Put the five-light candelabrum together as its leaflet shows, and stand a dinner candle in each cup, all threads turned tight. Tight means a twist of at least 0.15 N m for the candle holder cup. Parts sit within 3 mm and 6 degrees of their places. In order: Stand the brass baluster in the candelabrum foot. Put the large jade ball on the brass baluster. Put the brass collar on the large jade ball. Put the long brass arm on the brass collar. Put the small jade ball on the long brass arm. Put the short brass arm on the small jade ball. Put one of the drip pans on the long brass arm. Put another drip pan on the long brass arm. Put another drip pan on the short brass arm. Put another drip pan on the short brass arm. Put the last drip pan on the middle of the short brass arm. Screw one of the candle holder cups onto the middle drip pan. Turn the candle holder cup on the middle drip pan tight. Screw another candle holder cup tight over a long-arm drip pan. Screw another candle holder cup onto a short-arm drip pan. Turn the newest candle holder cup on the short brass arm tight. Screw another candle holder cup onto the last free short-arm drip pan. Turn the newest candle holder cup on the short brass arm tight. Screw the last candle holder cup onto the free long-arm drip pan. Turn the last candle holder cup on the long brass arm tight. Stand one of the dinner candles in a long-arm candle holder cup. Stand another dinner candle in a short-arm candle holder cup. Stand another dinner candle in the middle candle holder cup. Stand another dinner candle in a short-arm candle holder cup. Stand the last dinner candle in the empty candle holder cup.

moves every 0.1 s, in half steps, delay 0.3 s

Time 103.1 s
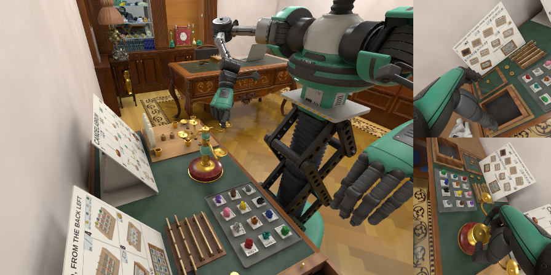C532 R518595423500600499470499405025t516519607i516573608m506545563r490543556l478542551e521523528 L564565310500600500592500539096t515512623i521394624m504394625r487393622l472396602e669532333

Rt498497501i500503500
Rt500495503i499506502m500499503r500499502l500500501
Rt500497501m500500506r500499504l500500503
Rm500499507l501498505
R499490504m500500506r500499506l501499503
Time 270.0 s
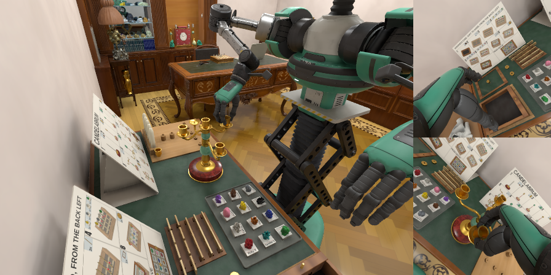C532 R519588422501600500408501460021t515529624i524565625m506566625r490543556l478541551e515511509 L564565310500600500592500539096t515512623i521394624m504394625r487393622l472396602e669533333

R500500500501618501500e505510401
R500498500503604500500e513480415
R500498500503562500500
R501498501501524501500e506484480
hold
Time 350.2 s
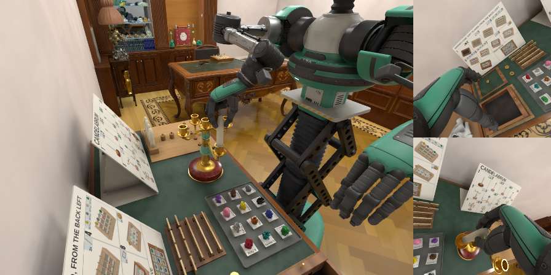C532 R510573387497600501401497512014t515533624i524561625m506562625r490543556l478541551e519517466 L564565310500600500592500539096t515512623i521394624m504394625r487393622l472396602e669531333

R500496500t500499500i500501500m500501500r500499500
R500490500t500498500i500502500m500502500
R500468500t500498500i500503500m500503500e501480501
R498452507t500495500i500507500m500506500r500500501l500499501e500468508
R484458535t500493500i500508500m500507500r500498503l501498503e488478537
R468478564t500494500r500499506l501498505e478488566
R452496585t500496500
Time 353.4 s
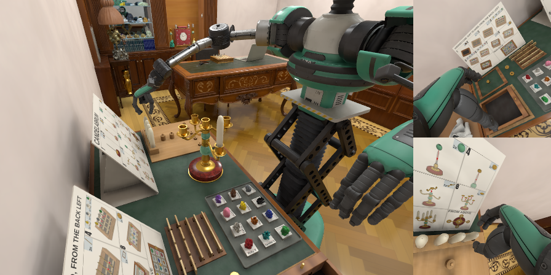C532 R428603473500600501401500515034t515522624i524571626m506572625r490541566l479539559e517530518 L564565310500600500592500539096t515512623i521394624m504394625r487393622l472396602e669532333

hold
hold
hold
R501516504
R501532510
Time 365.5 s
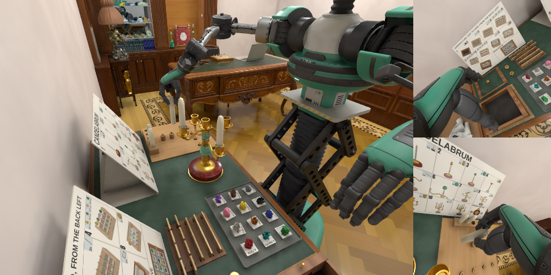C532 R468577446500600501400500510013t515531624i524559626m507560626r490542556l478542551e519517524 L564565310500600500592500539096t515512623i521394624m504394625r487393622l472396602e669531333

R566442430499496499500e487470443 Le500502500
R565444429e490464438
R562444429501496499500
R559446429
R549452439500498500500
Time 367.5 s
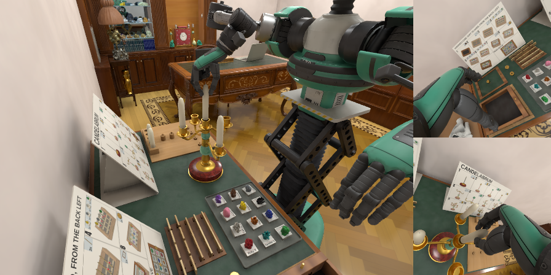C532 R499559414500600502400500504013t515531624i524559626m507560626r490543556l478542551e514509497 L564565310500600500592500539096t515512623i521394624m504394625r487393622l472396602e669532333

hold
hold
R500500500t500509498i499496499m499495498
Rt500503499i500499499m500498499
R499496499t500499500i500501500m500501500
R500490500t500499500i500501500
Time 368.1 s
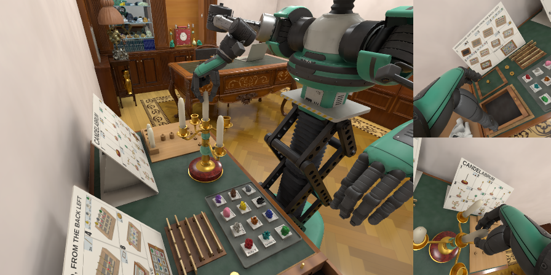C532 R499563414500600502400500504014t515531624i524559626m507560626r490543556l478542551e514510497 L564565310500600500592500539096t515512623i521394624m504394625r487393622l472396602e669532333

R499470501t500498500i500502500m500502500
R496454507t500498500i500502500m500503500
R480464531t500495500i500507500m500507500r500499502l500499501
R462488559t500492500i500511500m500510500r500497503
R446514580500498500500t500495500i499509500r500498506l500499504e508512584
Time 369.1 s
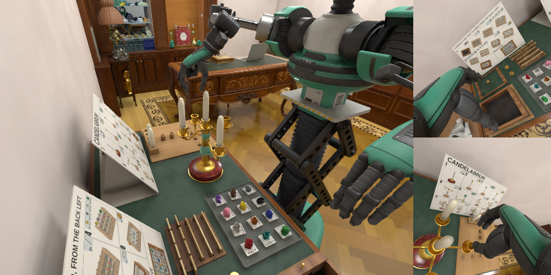C532 R486562432500600502400500503035t515522624i524572626m507572626r490540562l478539556e517511516 L564565310500600500592500539096t515512623i521394624m504394625r487393622l472396602e669532333

R421562548r500500502
R419566542r500500502
R417568533499500501500r500500502
R417570527l501500500
R418570521
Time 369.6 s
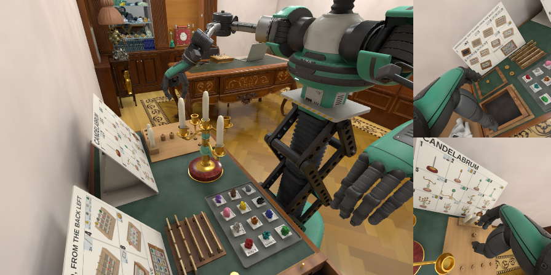C532 R466577447501600501400501502035t515522624i523572626m507572626r490540565l478539559e520519526 L564565310500600500592500539096t515512623i521394624m504394625r487393622l472396602e669532333

R418572518e488522470
R418572513499498501500
R422568511
R439554506
R459536504
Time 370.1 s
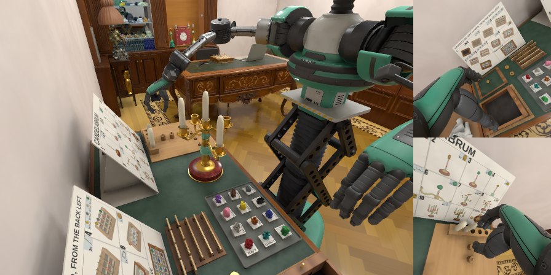C532 R445595453501600501400501501035t515522624i523572626m507572626r490540566l479539560e517525520 L564565310500600500592500539096t515512623i521394624m504394625r487393622l472396602e669532333

R480516500
R493504498
hold
hold
R501500499
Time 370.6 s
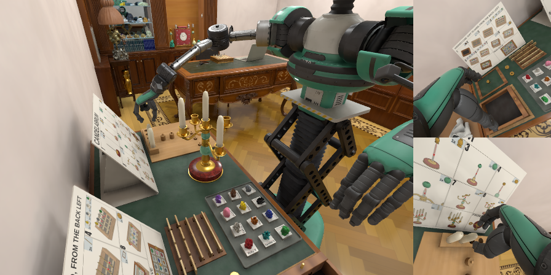C532 R435603455500600501400500501035t515522624i523572626m507572626r490540566l479539560e516530514 L564565310500600500592500539096t515512623i521394624m504394625r487393622l472396602e669532333

hold
hold
R501500499
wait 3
R499514504
R498532507
R500544506
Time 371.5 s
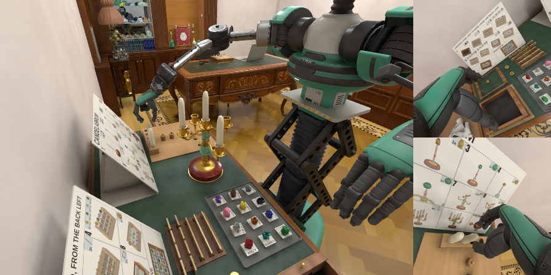C532 R436603454500600500400500501035t515522624i523572626m507572626r490540566l479539560e516530514 L564565310500600500592500539096t515512623i521394624m504394625r487393622l472396602e669532333

R500542503
R501538501
R500530503
R500518500
hold
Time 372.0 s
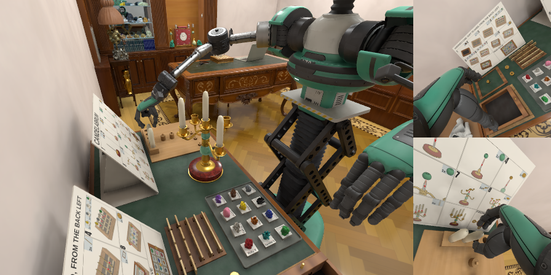C532 R435613455500600501400500501035t515522624i523572626m507572626r490540566l479539560e516534512 L564565310500600500592500539096t515512623i521394624m504394625r487393622l472396602e669532333

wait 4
R500498503
Re499492499
hold
hold
R500500500
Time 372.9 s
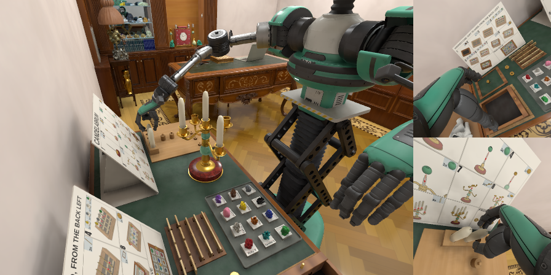C532 R435615455500600501400500501035t515522624i523572626m507572626r490540566l479539560e516535512 L564565310500600500592500539096t515512623i521394624m504394625r487393622l472396602e669532333

Rt500503500i500496500m500496500
Rt500508500i500491500m500490500
Rt500512500i500487500m500487500
Rt500511500i500493499m500493499
Rt500504500i500493499m500494499
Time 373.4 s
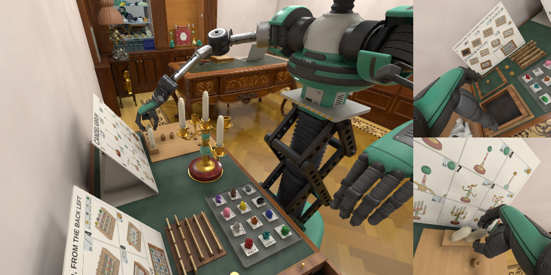C532 R435615455500600501400500501028t515525624i524568626m507568626r490540566l479539560e516535511 L564565310500600500592500539096t515512623i521394624m504394625r487393622l472396602e669532333

Rt501501499i500497499m500497499
Rt501506498i499495499m499494498r500500498l500500498
Rt502512496i499495498m499494497r500500497
R500496500t501513496r500500497l501500497
R500472500t501513496i499494498m500494498r500500497
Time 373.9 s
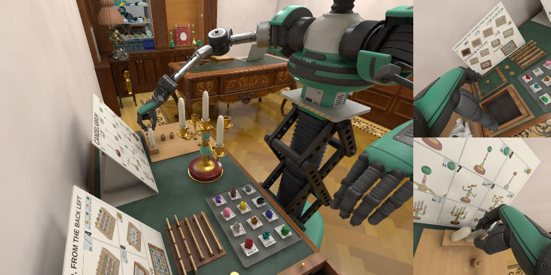C532 R435615455500600501400500501015t515530625i524560625m507560626r490540566l479539559e516535511 L564565310500600500592500539096t515512623i521394624m504394625r487393622l472396602e669532333

R503442497r500500497l501500498
R516416493r500500497l500500498
R536404488i499493498r500500497l500500498
R556404480e508454537
R571412473501498499500r500501497l500501498e509454533
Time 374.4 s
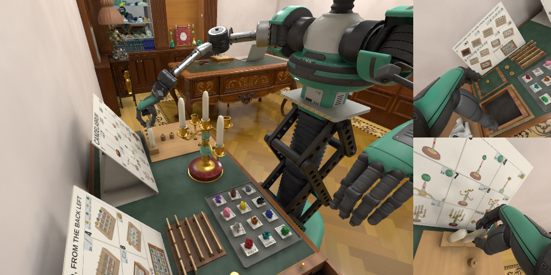C532 R436605455500600500400500501013t515532624i524560625m506560626r490540561l479540555e516531515 L564565310500600500592500539096t515512623i521394624m504394625r487393622l472396602e669532333

R578422469
R581422469500498497500
R583426467r500501499l500501498
R585428468501498499500
R587432466501498499500
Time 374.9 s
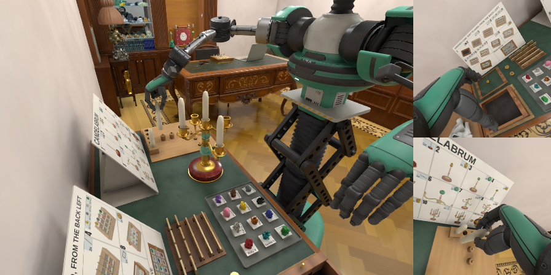C532 R453583448500600501400500500013t515532624i524560625m506560626r490540557l478541553e518521523 L564565310500600500592500539096t515512623i521394624m504394625r487393622l472396602e669532333

R591436465r500501499
R593442463500498497500e499470490 Le500500500
R595446463501496499500e497470483
R598452461r499501499e495472477
R603458459e492474469
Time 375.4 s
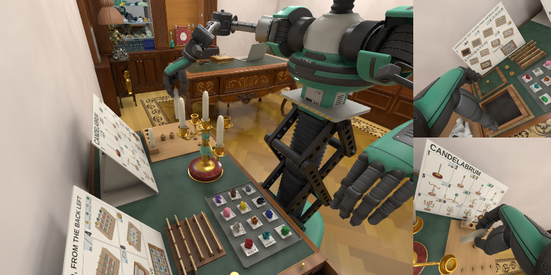C532 R476567439500600501400500499013t515532624i524560625m506560626r490542556l478541551e519515523 L564565310500600500592500539096t515512623i521394624m504394625r487393622l472396602e669532333

R603464459500498497500e491476459
R605468459e491474453
R604474461501498499500e491474442
R598478461501498499500e491478439
R578482469e494482450
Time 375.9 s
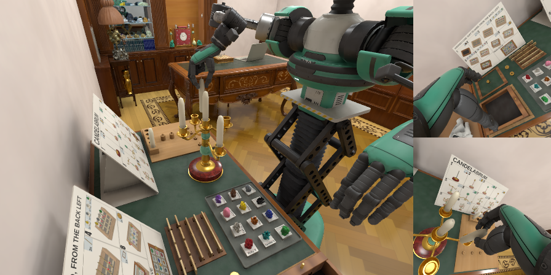C532 R501556429501600501400501497013t515532624i524560625m506560626r490543556l478541551e517508515 L564565310500600500592500539096t515512623i521394624m504394625r487393622l472396602e669532333

R554490478499498499500e498488463
R527496491
R510496496
hold
hold
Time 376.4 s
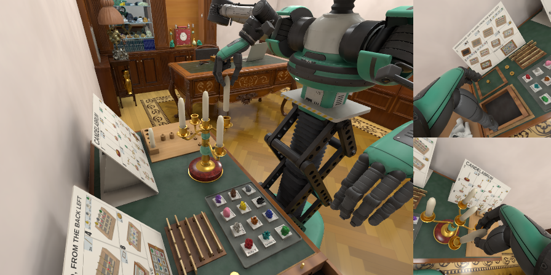C532 R519553422501600501400501495013t515532624i524560625m506560626r490543556l478541551e516504504 L564565310500600500592500539096t515512623i521394624m504394625r487393622l472396602e669532333

R503516497503500503500
R504530496504500507500
R504534496
R501526499
R501522501
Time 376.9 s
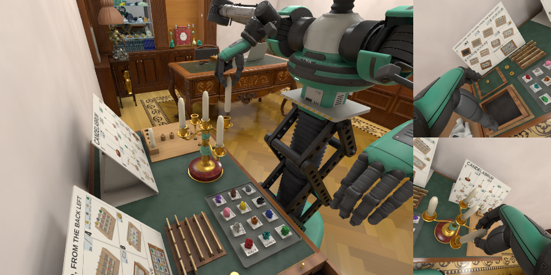C532 R519555422499600502400499495013t515532624i524560625m506560626r490543556l478541551e516505502 L564565310500600500592500539096t515512623i521394624m504394625r487393622l472396602e669532333

R501522501
R500528500
R500530500
R500522500
hold
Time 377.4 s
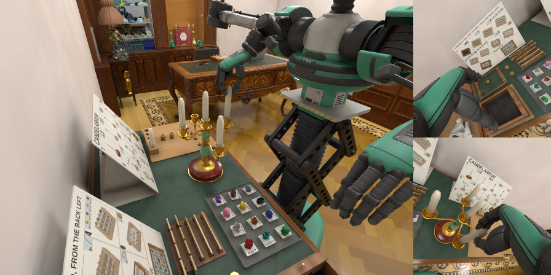C532 R519562422498600503400498495013t515532624i524560625m506560626r490543556l478541551e515508501 L564565310500600500592500539096t515512623i521394624m504394625r487393622l472396602e669532333

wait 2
Rt500506498i499496499m500496498
R500496500t500501500i500499500m500499500
R500494500t500499500i500501500m500501500
R500488500t500499500i500502500m500502500
R500466500t500499500i500503500m500503500e506476503
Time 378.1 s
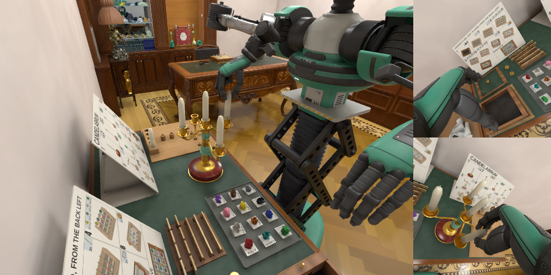C532 R519565422498600503400498495014t515531624i524560625m507560626r490543556l478541551e515509501 L564565310500600500592500539096t515512623i521394624m504394625r487393622l472396602e669532333

R496442501t500498500i500503500m500503500e511456509
R472440508t500492500i500509500m500510500r500500503l500500502e517450523
R443458516t500493500i500509500m500509499r500499503l500499503e512474541
R418500524r500498507l501498506e505508551
R408540528499500499500i499502500r500499504e501530550
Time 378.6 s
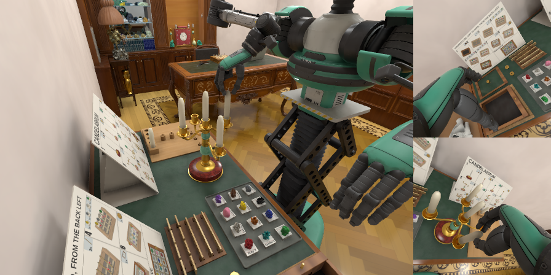C532 R519557422498600503400498495021t515528624i524564626m507564626r490543556l478541551e517502503 L564565310500600500592500539096t515512623i521394624m504394625r487393622l472396602e669532333

R403564529l500500503e498546547
R405568528r500500502l500500502e498550544
R405570528e499544534
R406570529499500499500r500500502l501499502
R405568528r500500502l501500501
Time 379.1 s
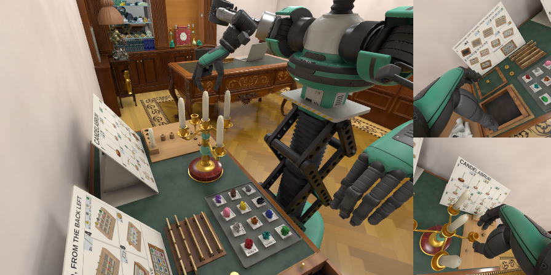C532 R497562428499600502400499495035t515522624i524572626m507572625r490541562l478540557e517509514 L564565310500600500592500539096t515512623i521394624m504394625r487393622l472396602e669532333

R403568529l501500501
R403570529499498501500
R405570528r500499501
R405570528e496526490
R405568528497500500500e493524481
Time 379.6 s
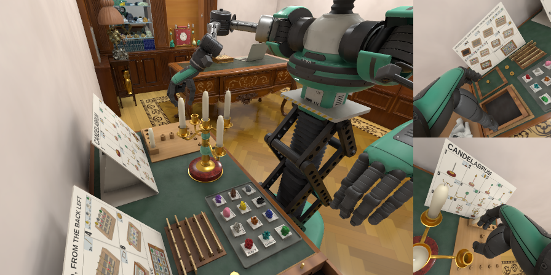C532 R473579436500600502400500495035t515522624i523571626m507572625r490541565l479539559e517518519 L564565310500600500592500539096t515512623i521394624m504394625r487393622l472396602e669532333

R406568527
R410566525
R428552520500500500500
R449536513
R474520505
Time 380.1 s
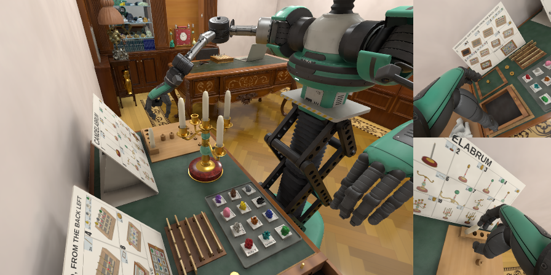C532 R448596443500600501400500494035t515522624i523571626m507572625r490540566l479539559e515525514 L564565310500600500592500539096t515512623i521394624m504394625r487393622l472396602e669532333

hold
hold
hold
R501516501
R500534503
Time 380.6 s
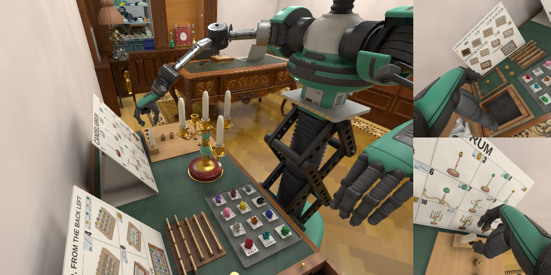C532 R439603446501600501400501494035t515522624i523571626m507572625r490540566l479539559e515528510 L564565310500600500592500539096t515512623i521394624m504394625r487393622l472396602e669532333

R501546501
R501546501
R501540499e500514489
R501532501e500510492
R500518500e501504496
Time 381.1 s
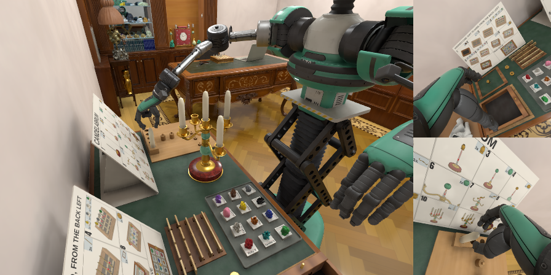C532 R439609446500600501400500494035t515522624i523571626m507572625r490540566l479539559e515532509 L564565310500600500592500539096t515512623i521394624m504394625r487393622l472396602e669532333

hold
hold
hold
Rt500506500i500494500m500495500
Rt500511500i500488500m500489500
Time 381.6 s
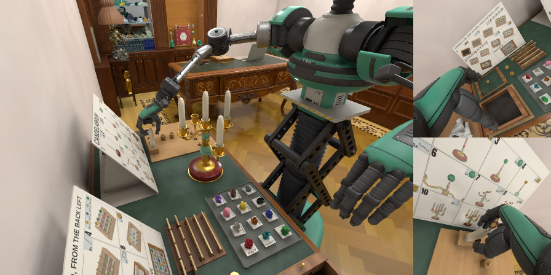C532 R439615446500600501400500494035t515522624i523571626m507572625r490540566l479539559e515533507 L564565310500600500592500539096t515512623i521394624m504394625r487393622l472396602e669532333

Rt500512500i500487500m500488500
Rt500509500i500493500m500493500
Rt500498500i500498499m500495500
Rt501504498i500496498m500498499
Rt501509497i499494498m499497498r500501498l500500498
Rt502513496m499497498r500500497
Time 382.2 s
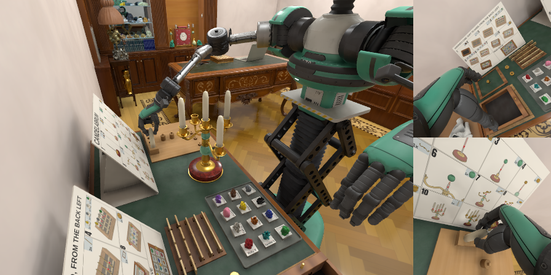C532 R439615446500600501400500494016t514530625i524561626m507561626r490540566l479539559e515533507 L564565310500600500592500539096t515512623i521394624m504394625r487393622l472396602e669532333

R500486500r500500497l501500497
R500460500i499494498m500496498r500500497
R507430499r500500497l501501498
R521410499t501511497r500500497l500500498
R541406496r500500497l500500498e506452538
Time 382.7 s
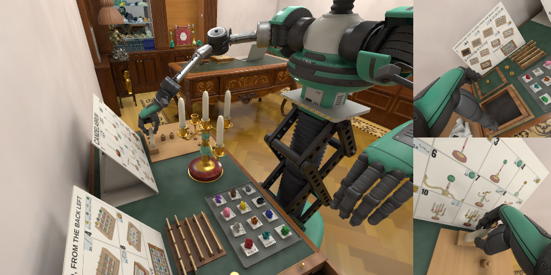C532 R439612446500600501400500494014t515532624i524560626m506561625r490540563l479539556e515532508 L564565310500600500592500539096t515512623i521394624m504394625r487393622l472396602e669532333

R559410495t501512497i499493498m500495498l500500498e509452541
R572416494r500501497l500501498
R578422494l500501498
R581422492
R581426492
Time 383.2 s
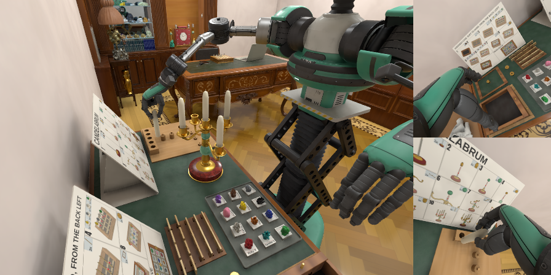C532 R451590445500600501400500494013t514532624i524559626m506561625r490540559l479540553e517521518 L564565310500600500592500539096t515512623i521394624m504394625r487393622l472396602e669532333

R584428492r500501499l500501499
R586432492e510468516 Le500502500
R588434490
R586438492503502497500t502512497i498493498r499502499
R575448494
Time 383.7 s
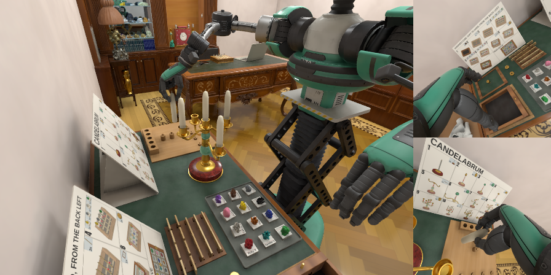C532 R471572442500600500400500494013t514532624i525559626m506561625r490541557l478541551e520515526 L564565310500600500592500539096t515512623i521394624m504394625r487393622l472396602e669532333

R557462495
R534478498
R514490497
hold
hold
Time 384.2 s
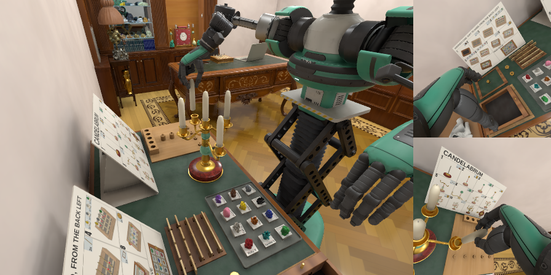C532 R488560441501600501400501495013t514532624i524559626m506561625r490543556l478542551e521510527 L564565310500600500592500539096t515512623i521394624m504394625r487393622l472396602e669532333

hold
R503514494501500501500
R504528487504500504500
R503532489
R500526494e496504493
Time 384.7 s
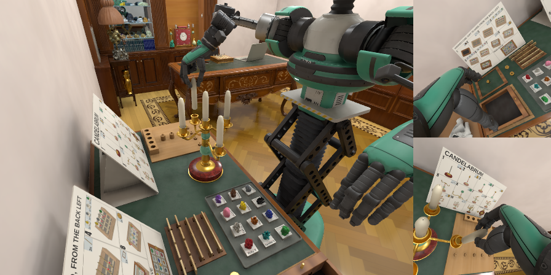C532 R488561440501600502400501495013t514532624i524559626m506561625r490543556l478542551e521510526 L564565310500600500592500539096t515512623i521394624m504394625r487393622l472396602e669532333

R500524500e499504499
R501522501e499506499
R501528501e497510497
R500530500e497512497
R500522500e499506499
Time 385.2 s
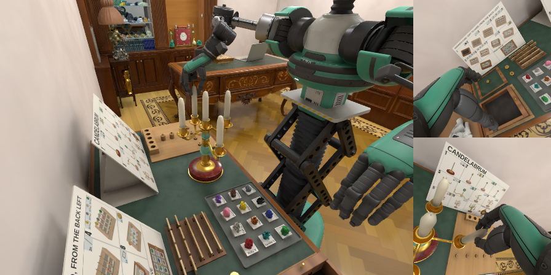C532 R489568439499600504400499495013t514532624i524559626m506561625r490543556l478542551e520512524 L564565310500600500592500539096t515512623i521394624m504394625r487393622l472396602e669532333

hold
hold
hold
Rt502509497i499495498m500496498
R500498500t501503499i500498499m500499499
R500494500t500499500i500501500m500501500
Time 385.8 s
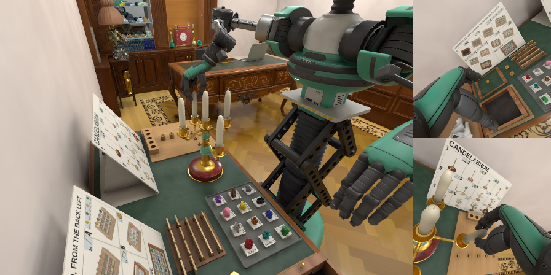C532 R489572439499600503400499495014t514531624i524559626m506561625r490543556l478542551e519513524 L564565310500600500592500539096t515512623i521394624m504394625r487393622l472396602e669532333

R500488500t500499500i500501500m500501500
R500470500t500498500i500502500m500502500
R499452504t500498500i500503500m500503500
R490444527t500495500i500507500m500506500r500499501l500499501
R481450555t500490500i499512500m500511500r500499502l500500503
R473458582t501489500i499513500m500512501r500498506l500499503
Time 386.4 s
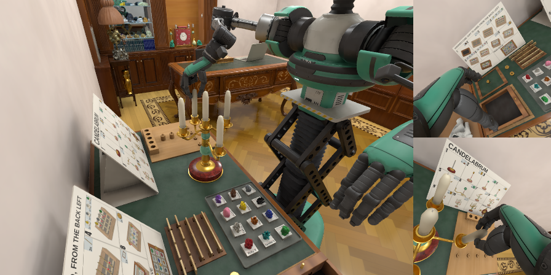C532 R489567439499600503400499495019t514529624i524562626m506564625r490543556l478542551e520511524 L564565310500600500592500539096t515512623i521394624m504394625r487393622l472396602e669532333

R469468594r500499504l501498506e548506579
R467472598m500503500r500499507e554506576
R469474591t500499500l500500503e551510565
R476480570r500499503l501500502e539516546
R482484548r500500502
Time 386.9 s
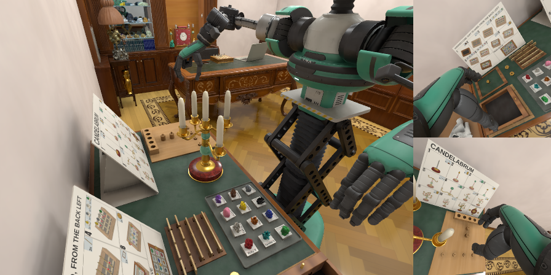C532 R482556459499600503400499495045t515517624i523577626m506577626r490541562l478539557e530512541 L564565310500600500592500539096t515512623i521394624m504394625r487393622l472396602e669532333

R491494525
Rl500500501
hold
hold
hold
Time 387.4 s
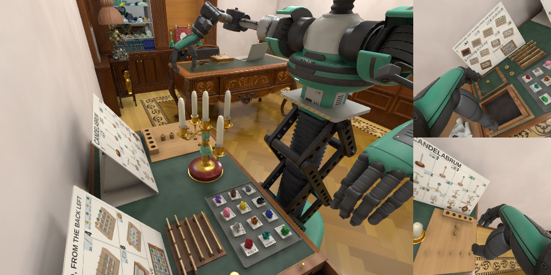C532 R478553470499600503400499495045t515517624i523577626m506576625r490540566l479539559e536514549 L564565310500600500592500539096t515512623i521394624m504394625r487393622l472396602e669532333

hold
hold
hold
hold
hold
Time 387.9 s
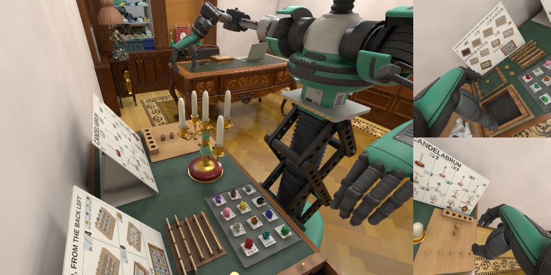C532 R478553470499600503400499495045t515517624i523577626m506576625r490540566l478539560e536514549 L564565310500600500592500539096t515512623i521394624m504394625r487393622l472396602e669532333

hold
hold
hold
hold
hold
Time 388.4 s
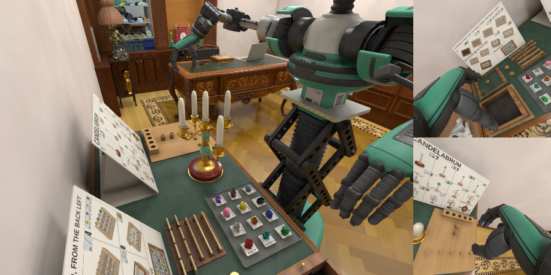C532 R478553470499600503400499495045t515517624i523577626m506576625r490540566l478539560e536514549 L564565310500600500592500539096t515512623i521394624m504394625r487393622l472396602e669532333

hold
hold
hold
hold
hold
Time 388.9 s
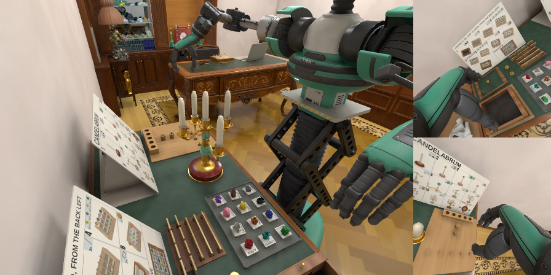C532 R478553470499600503400499495045t515517624i523577626m506576625r490540566l478539560e536514548 L564565310500600500592500539096t515512623i521394624m504394625r487393622l472396602e669532333

done
